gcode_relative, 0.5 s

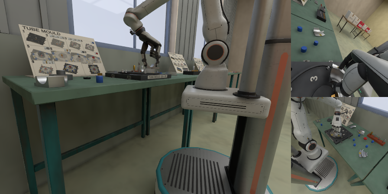R 422 -95 911, 0 1 -100, -84 -55 0, 31, tips 21 30 176, 22 100 178, 9 64 90, -15 60 80, -31 60 72. Base. Camera 135 793 888, 33 -92 -21, -94 -34 3

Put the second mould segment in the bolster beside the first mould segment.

G91 G1 X2.8 Y2.0 Z-25.2 A0.0 B0.0 C0.0 S15.4
M100 (thumb) 1.0 0.3 -0.9
M100 (middle) 0.0 -0.1 -1.0
